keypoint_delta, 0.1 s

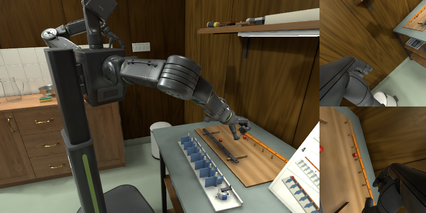R 335 417 671, 37 89 -26, 77 -14 62, 15, tips 13 19 90, 14 57 91, 5 37 61, -8 34 55, -18 33 50. L -297 79 1292, 0 100 0, -99 0 -17, 81, tips 13 10 103, 18 -89 104, 3 -90 105, -11 -90 102, -24 -88 86. Camera 1310, -1 36 93, 100 4 0

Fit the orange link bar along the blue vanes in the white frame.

R572497530466507501466512485t500501500i500499500m500499501r500500500l500500501 L500500499500500501500500501t500500500
